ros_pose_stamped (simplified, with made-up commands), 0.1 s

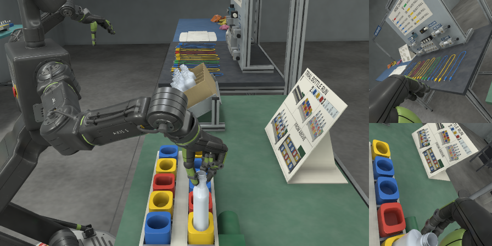R 222 -724 221, 1 2 -100, 96 29 1, 14, tips 15 31 124, 24 61 126, 6 61 125, -10 43 56, -22 42 51. L 372 412 338, 30 11 -95, -89 -32 -32, 96, tips 15 12 123, 21 -106 124, 4 -106 125, -13 -107 122, -28 -104 102. Base. Camera -144 -1337 654, 43 81 -39, 88 -48 -2
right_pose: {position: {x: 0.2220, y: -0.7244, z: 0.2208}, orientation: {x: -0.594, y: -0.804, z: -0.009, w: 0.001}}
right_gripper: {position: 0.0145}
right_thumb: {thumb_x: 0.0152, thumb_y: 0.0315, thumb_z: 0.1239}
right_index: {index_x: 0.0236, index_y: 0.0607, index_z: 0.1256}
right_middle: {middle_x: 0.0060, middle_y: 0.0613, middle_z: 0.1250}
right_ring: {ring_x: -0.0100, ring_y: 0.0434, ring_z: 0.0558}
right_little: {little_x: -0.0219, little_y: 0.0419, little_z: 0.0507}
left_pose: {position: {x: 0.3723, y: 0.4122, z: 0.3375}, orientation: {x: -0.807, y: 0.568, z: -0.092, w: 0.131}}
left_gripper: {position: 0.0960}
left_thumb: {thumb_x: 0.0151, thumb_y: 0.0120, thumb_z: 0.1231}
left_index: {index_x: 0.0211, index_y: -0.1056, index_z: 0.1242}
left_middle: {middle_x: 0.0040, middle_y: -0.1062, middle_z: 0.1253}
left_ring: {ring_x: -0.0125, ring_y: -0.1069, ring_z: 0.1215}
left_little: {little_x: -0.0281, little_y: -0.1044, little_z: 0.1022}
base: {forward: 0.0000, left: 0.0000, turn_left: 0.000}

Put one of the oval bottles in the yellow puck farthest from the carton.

right_pose: {position: {x: 0.2218, y: -0.7241, z: 0.2149}, orientation: {x: -0.594, y: -0.804, z: -0.010, w: 0.001}}
right_gripper: {position: 0.0004}
right_thumb: {thumb_x: 0.0181, thumb_y: 0.0531, thumb_z: 0.1159}
right_index: {index_x: 0.0220, index_y: 0.0485, index_z: 0.1215}
right_middle: {middle_x: 0.0056, middle_y: 0.0514, middle_z: 0.1208}
right_ring: {ring_x: -0.0102, ring_y: 0.0436, ring_z: 0.0556}
right_little: {little_x: -0.0214, little_y: 0.0415, little_z: 0.0513}
left_pose: {position: {x: 0.3724, y: 0.4123, z: 0.3373}, orientation: {x: -0.807, y: 0.568, z: -0.092, w: 0.130}}
base: {forward: -0.0001, left: -0.0001, turn_left: 0.000}
